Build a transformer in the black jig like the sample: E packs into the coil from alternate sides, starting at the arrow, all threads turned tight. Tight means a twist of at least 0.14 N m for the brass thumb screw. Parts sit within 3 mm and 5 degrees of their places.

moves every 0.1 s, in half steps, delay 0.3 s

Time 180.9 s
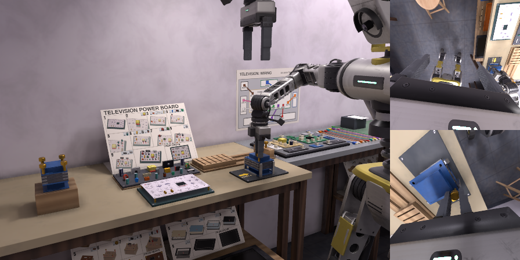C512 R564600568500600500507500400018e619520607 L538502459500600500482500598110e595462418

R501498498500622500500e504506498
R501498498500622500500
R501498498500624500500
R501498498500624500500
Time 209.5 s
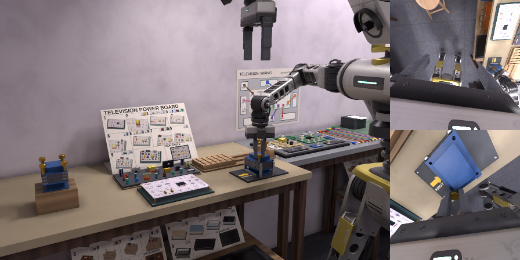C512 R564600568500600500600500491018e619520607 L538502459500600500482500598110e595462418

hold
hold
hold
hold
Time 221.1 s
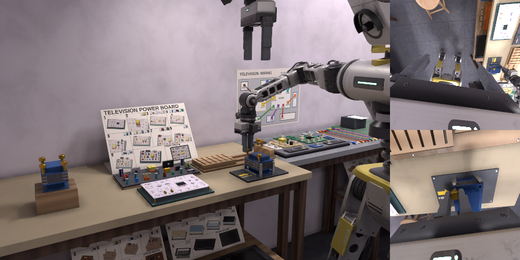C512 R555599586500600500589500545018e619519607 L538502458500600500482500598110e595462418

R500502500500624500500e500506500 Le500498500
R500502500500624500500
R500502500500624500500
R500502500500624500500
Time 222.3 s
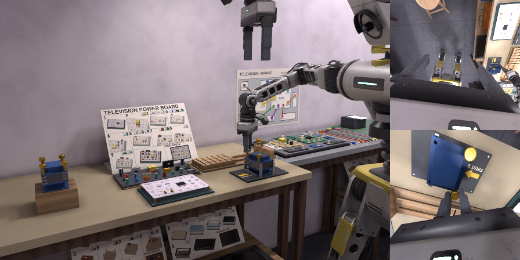C512 R555599586500600500438500422018e619520607 L538502458500600500482500598110e595463418

R500502500500624500500
R500502500500624500500
R500502500500624500500
R498502499500616500500e500506500 Le500498500
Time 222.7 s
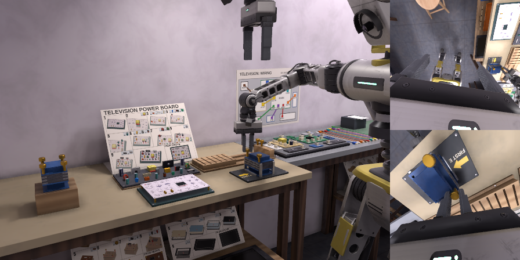C512 R555599586500600500400500500018e619520607 L538502459500600500482500598110e595462418

R498502499500574500500
R498502499500528500500
hold
hold
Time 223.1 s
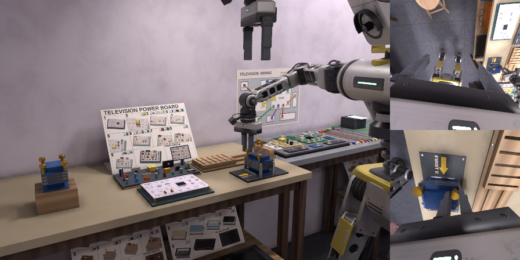C512 R555599586500600500436500577018e619520607 L538502458500600500482500598110e595462418

R500500500500500500500
hold
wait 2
R500500500500500500510
hold
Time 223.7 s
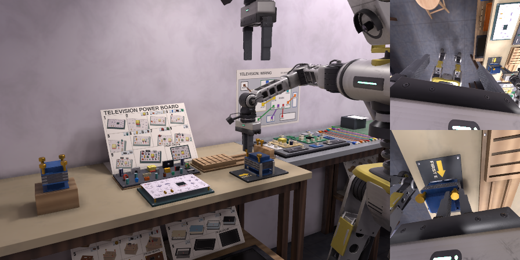C512 R555599586500600500447500585018e619520607 L538502459500600500482500598110e596462418

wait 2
R500500500500496500500
R500500500500458500500
R498502499500410500500
R498502499500384500500
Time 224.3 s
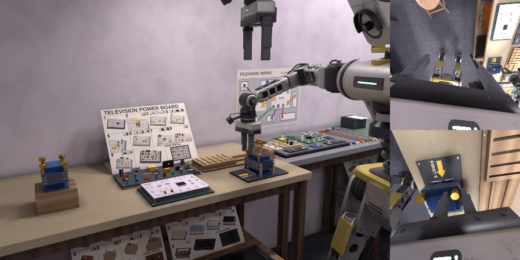C512 R555599586500600500447500585028e619520607 L538502459500600500482500598110e596462418

R500500500500378500500
R500500500500376500500
R500500500500376500500e502502501
R500500500500376500500
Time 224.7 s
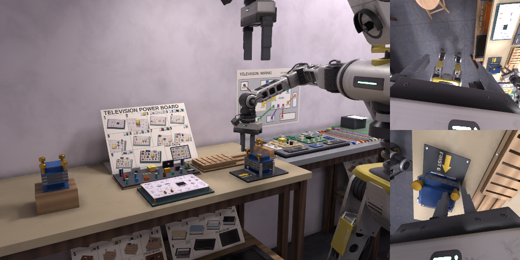C512 R555600586500600500411500546028e619520607 L538502459500600500482500598110e596462418

R500500500500376500500
R500500500500376500500
R500500500500378500500e503504500 Le500498500
R500500500500378500500
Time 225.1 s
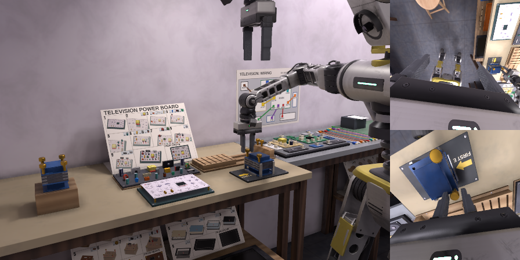C512 R555600586500600500409500459028e619520607 L538502458500600500482500598110e595463418

R500500500500376500500
R500502500500376500500
R500500500500376500500
R500500500500376500500
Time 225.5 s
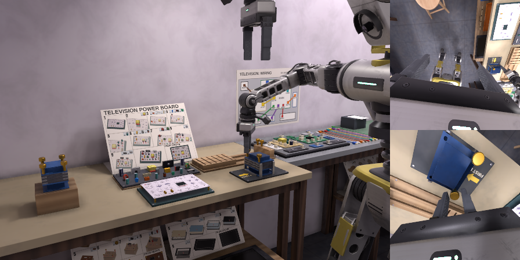C512 R555599586500600500486500401028e619520607 L538502459500600500482500598110e596463418

R500500500500376500500e503504500 Le500498500
R500500500500378500500
R500500500500378500500
R502502501500376500500
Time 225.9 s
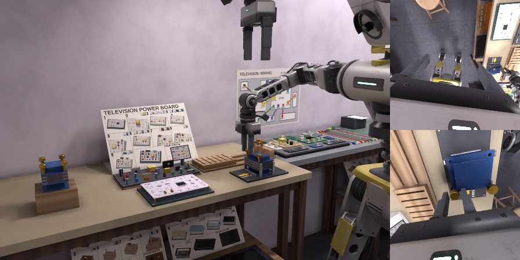C512 R555600585500600500561500421028e619519607 L538502459500600500482500598110e596463418

R500500500500376500500
R500500500500376500500
R498500499500376500500e499502502
R500500500500376500500
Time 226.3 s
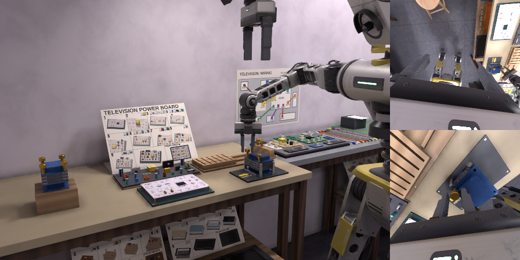C512 R555600586500600500600500498028e619519607 L538502459500600500482500598110e596462418

R500500500500376500500
R500500500501376498500
R500500500501380498500e500504500 Le500498500
R500500500500418500500
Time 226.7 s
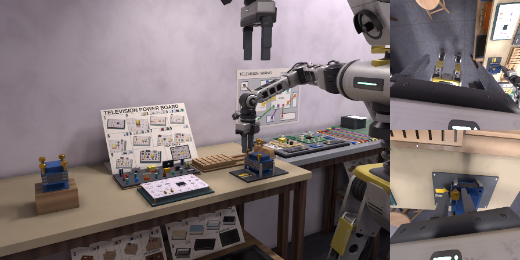C512 R555600585499600500563500577028e619519607 L538502458500600500482500598110e596463418

R499500502500466500500
R502500501500492500500
R500500500
hold
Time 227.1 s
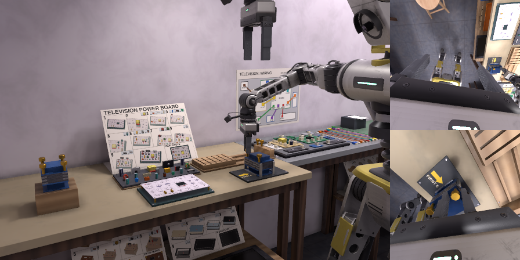C512 R555600585500600500490500599028e619519607 L538502459500600500482500598110e596462418

R500500500500502500481
hold
hold
hold
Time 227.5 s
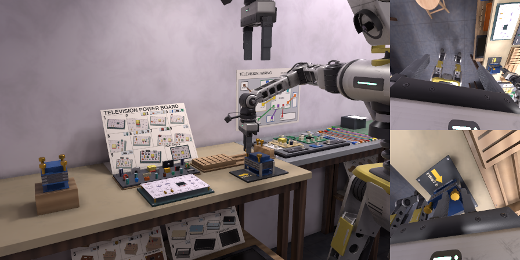C512 R555600586500600500486500599028e619519607 L538502459500600500482500598110e596462418

R500500500500502500500
R500500500500540500500
R500500500500588500500
R500500500500616500500
R500500500500622500500
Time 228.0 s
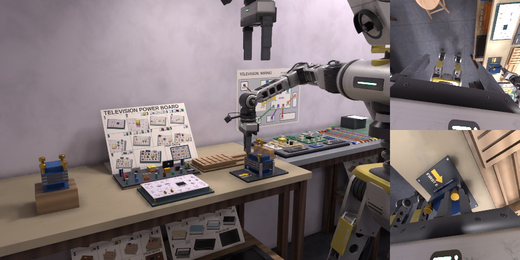C512 R555600586500600500487500599018e619519607 L538502459500600500482500598110e596462418

R500500500500624500500
R500500500500624500500e502506501
R498500499500624500500
R498500499500624500500
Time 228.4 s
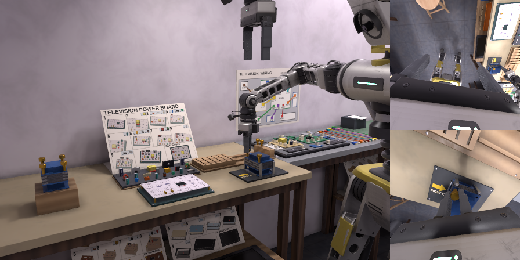C512 R555600586500600500558500582018e619519607 L538502459500600500482500598110e596462418

R498500499500624500500
R498500499500624500500
R498500499500622500500
R498500499499622502500e503506500 Le500498500
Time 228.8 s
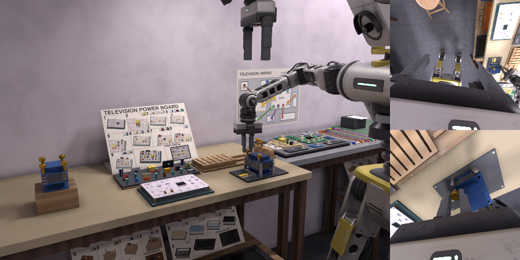C512 R555600586500600500600500494018e619519607 L538502459500600500482500598110e596463419

R498500499499624502500
R498500499500624500500
R498500499500624500500
R498500499500624500500
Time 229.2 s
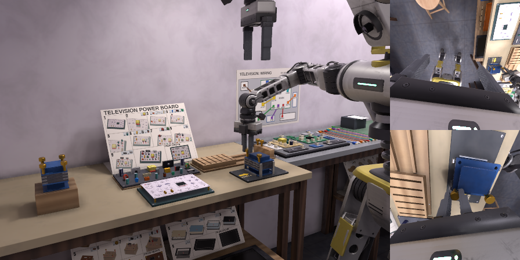C512 R555600586500600500567500425018e619519607 L538502459500600500482500598110e596463419

R498500499500624500500e503504500 Le500498500
R498498499500624500500
R498498499500624500500
R498498499500622500500
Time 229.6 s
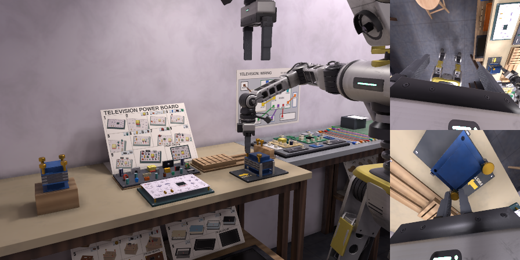C512 R555600586500600500483500402018e619519607 L538502459500600500482500598110e596463419

R500498500500622500500
R500498500500624500500e503504500 Le500498500
R500498500500624500500
R500498500500624500500
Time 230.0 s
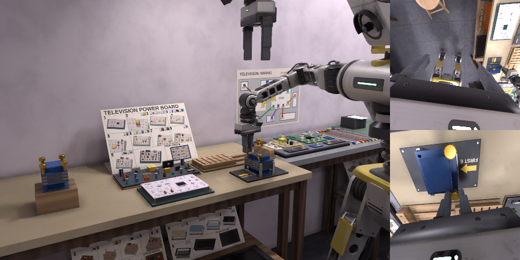C512 R555600586500600500412500452018e619520607 L538502459500600500482500598110e596463419

R500498500500624500500
R500498500500620500500
R500498500500584500500
R500498500500536500500
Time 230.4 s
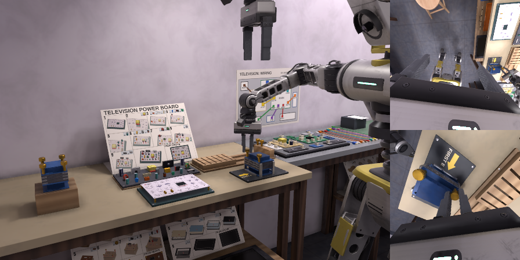C512 R555600586500600500408500539018e619520607 L538502459500600500482500598110e596462419

hold
hold
hold
hold
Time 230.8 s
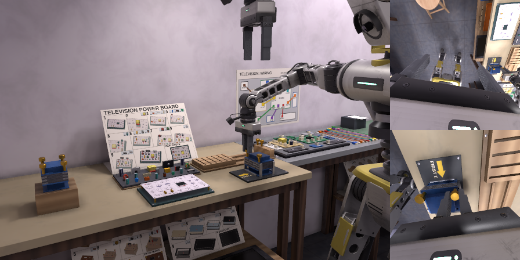C512 R555600586500600500446500584018e619519607 L538502459500600500482500598110e596462419

hold
R502496501e504508501 Le500498500
hold
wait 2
R500496500500500500510
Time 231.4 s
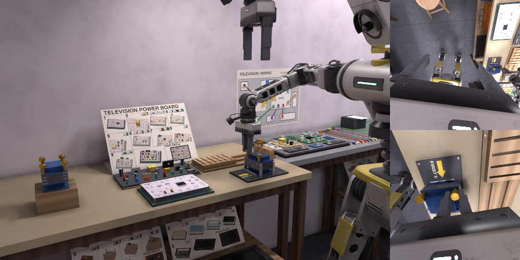C512 R555600586500600500446500584018e619520607 L537502459500600500482500598110e596462419

hold
hold
hold
R501502498500482500500
R501502498500436500500
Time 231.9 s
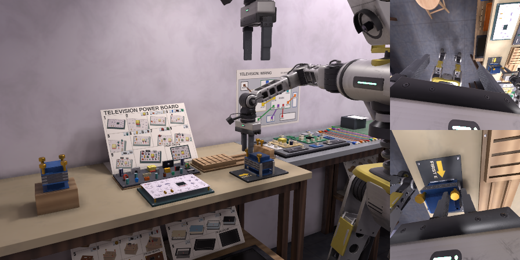C512 R555599586500600500446500584028e620520607 L538502459500600500482500598110e596462419

R500500500500396500500
R500500500500380500500
R500500500500376500500
R500500500500376500500e499502502
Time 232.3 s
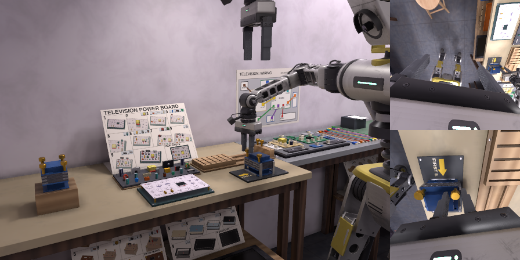C512 R555600585500600500423500564028e619520607 L538502459500600500482500598110e596462419

R500500500500376500500
R500500500502376501500
R502500501502376501500
R502500501500378500500
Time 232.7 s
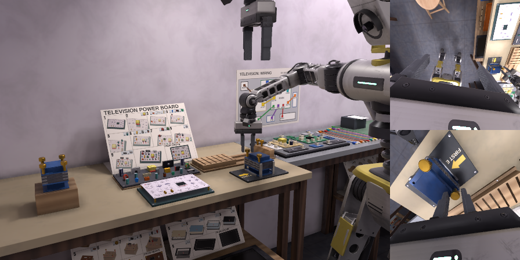C512 R555600585500600500400500491028e619520607 L538502458500600500482500598110e596462419

R500500500500378500500e500504500 Le500498500
R498500499500376500500
R500500500500376500500
R500500500500376500500
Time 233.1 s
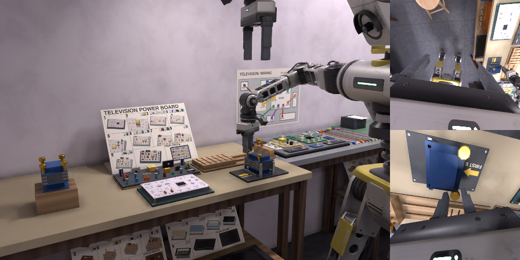C512 R555599586500600500445500417028e619519607 L538502459500600500482500598110e596462419

R500500500500376500500
R500500500500376500500e502504501 Le500498500
R500500500500376500500
R499500502500378500500
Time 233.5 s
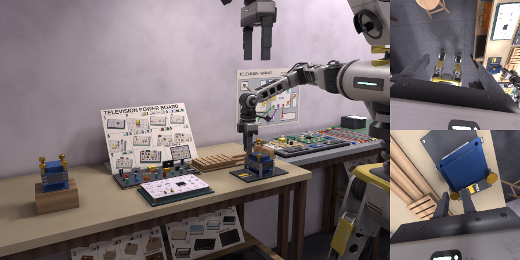C512 R555599586500600500542500409028e619519607 L538502459500600500482500598110e596462419

R500502500500378500500
R500500500500376500500
R500500500500376500500e502502501
R500500500500376500500
